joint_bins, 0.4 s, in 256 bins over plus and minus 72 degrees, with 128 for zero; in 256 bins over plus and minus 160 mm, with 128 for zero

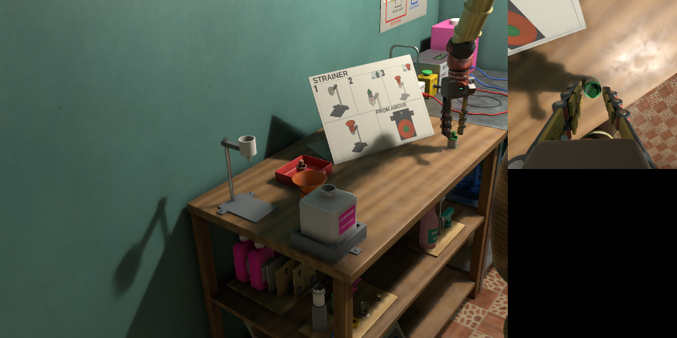R joints 39 24 39 89 0 28 0, 454 -342 65, -1 0 -100, -63 -78 0, 36. Torso joints 251. Base. Camera -127 1242 761, 62 -65 -45, -75 -66 -9

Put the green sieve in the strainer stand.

128 128 128 128 128 128 128 0 128 128 128 128
